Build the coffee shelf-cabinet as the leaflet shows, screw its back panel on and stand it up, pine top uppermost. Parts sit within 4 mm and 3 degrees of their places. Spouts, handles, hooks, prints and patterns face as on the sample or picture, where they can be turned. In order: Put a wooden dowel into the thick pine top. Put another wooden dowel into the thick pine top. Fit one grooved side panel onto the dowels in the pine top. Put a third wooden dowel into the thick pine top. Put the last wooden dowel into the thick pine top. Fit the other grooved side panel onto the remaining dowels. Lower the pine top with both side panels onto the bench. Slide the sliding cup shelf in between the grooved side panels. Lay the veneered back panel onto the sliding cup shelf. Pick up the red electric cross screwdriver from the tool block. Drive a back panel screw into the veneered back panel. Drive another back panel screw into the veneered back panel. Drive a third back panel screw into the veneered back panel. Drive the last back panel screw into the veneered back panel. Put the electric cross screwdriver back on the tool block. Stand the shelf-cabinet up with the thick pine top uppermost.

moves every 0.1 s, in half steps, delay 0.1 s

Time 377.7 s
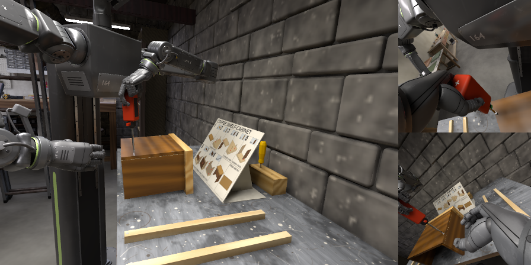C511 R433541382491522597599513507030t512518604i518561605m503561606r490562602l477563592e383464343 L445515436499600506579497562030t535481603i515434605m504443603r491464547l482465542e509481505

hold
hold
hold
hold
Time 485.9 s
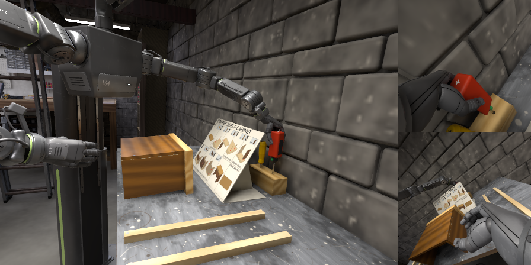C511 R428541387495522597599513502030t512518604i518561605m503561606r490562602l477563592e375464350 L584551474506599491400506498030t535481602i517434605m504442604r491464547l482465542e509486532

L496528503
L496520503
hold
L499502502
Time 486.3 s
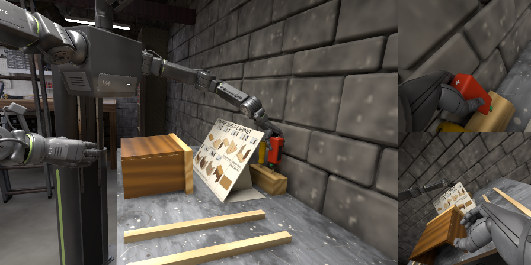C511 R428541387495522597599513502030t512518604i518561605m503561606r490562602l477563592e375464350 L584557474507599491400506498030t535481602i517434605m504442604r491464547l482465542e508489530

L499498502
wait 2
L496498503t497485496i500508499m500505498
Lt500501500i500501500m500501500
Li500499500m500499500
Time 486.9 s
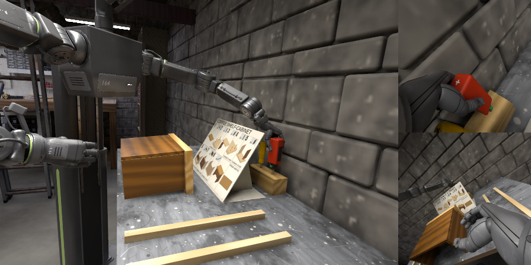C511 R428541387495522597599513502030t512518604i518561605m503561606r490562602l477563592e375464350 L584557474507599491400506498030t535481602i517434605m504442604r491464547l482465542e508490530

Lt500501500i500498500m500498500
Lt500500499i500497500m500497500
L499496502t499501500i500497500m500497500
Lt494511501i501492500m500491501r500501503l500501501
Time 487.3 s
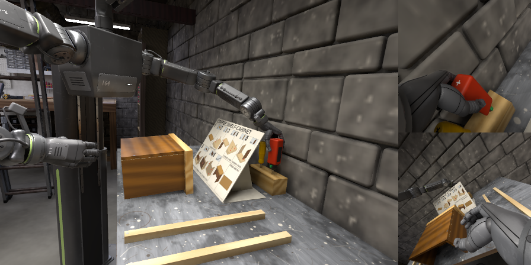C511 R428541387495522597599513502030t512518604i518561605m503561606r490562602l477563592e375464350 L584557474507599491400507498035t535484602i516432605m504440604r491464547l482465542e508490530

Lt487515502i502487500m501485501l500501504
Lt488516502i502488501m501484501r500502506
Lt486509501i502492500m501489500l501501505
Lt489504500i502499500r500500503
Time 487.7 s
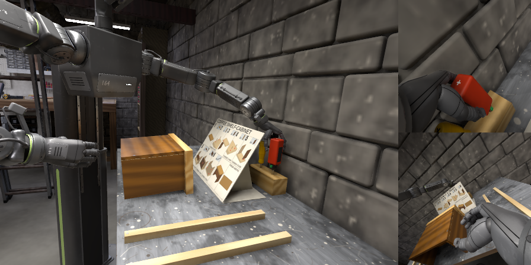C511 R428541387495522597599513502030t512518604i518561605m503561606r490562602l477563592e375464350 L584557474507599491400507498063t525498604i518418606m505426605r491465550l482466546e508490529

Lt492500500i501501499r500500502l501501503
Lt496500500i501501499m500499500r500500502
Lt498500500i501499498l500500501
Li501497497
